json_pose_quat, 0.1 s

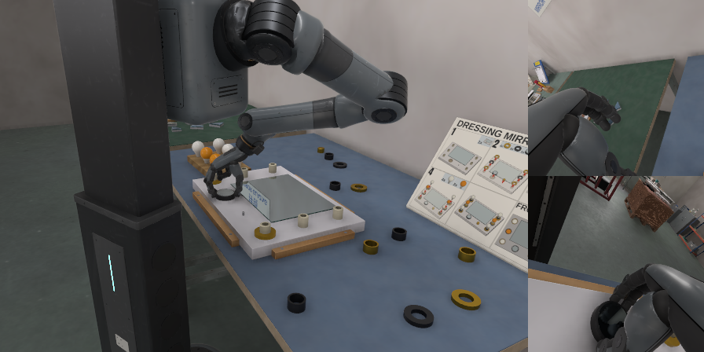R 235 40 46, 0 0 -100, -54 84 0, 49, tips 17 13 124, 26 78 125, 6 78 124, -13 42 57. L 561 419 379, 1 1 -100, -91 -42 -2, 68, tips 17 -4 124, 27 -89 125, 6 -89 125, -13 -40 67. Base. Camera -562 -670 507, 76 54 -36, 59 -81 1
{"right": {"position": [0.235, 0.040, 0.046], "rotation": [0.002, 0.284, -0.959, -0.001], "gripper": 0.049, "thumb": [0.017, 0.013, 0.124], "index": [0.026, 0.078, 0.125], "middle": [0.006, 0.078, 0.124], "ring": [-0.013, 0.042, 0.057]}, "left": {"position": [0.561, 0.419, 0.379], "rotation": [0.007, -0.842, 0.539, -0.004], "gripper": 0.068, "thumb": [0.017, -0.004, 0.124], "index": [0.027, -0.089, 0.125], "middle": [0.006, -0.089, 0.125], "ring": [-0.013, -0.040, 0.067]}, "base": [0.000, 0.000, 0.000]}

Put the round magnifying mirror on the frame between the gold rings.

{"right": {"position": [0.235, 0.040, 0.045], "rotation": [0.002, 0.284, -0.959, 0.001], "gripper": 0.034, "thumb": [0.019, 0.024, 0.123], "index": [0.026, 0.072, 0.124], "middle": [0.006, 0.073, 0.123], "ring": [-0.013, 0.043, 0.057]}, "left": {"index": [0.027, -0.088, 0.125]}}
